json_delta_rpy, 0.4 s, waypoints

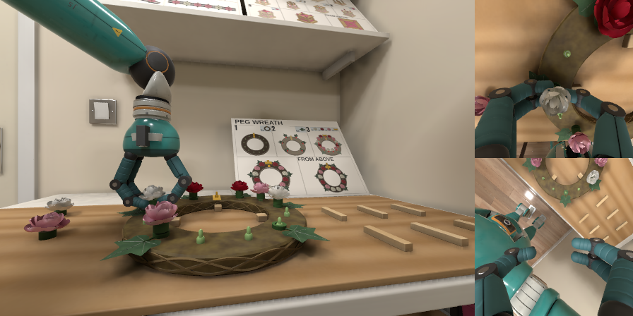R 300 -143 1168, -1 1 -100, 70 -71 -1, 49, tips 0 -33 130, 12 32 131, -12 32 131. L 509 79 898, 0 0 -100, -12 -99 0, 8, tips 0 17 130, 12 -8 131, -12 -9 131. Base. Head -9 0. Camera 184 -15 981, 99 -16 0, -16 -99 0

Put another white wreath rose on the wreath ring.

{"right": {"position": {"x": -0.1, "y": 0.0, "z": 0.1}, "grip": 0.39, "thumb": {"thumb_x": 0.0, "thumb_y": -0.2, "thumb_z": -0.3}, "index": {"index_x": 0.0, "index_y": 0.2, "index_z": 0.1}, "middle": {"middle_x": 0.0, "middle_y": 0.7, "middle_z": 0.1}}, "left": {"position": {"x": -0.2, "y": 0.0, "z": -3.2}, "grip": 0.06, "thumb": {"thumb_x": 0.0, "thumb_y": 0.5, "thumb_z": 0.0}, "index": {"index_x": 0.0, "index_y": -0.5, "index_z": 0.0}, "middle": {"middle_x": 0.0, "middle_y": -0.5, "middle_z": 0.0}}, "base": {"forward": 0.0, "left": 0.1, "turn_left": 0.0}}
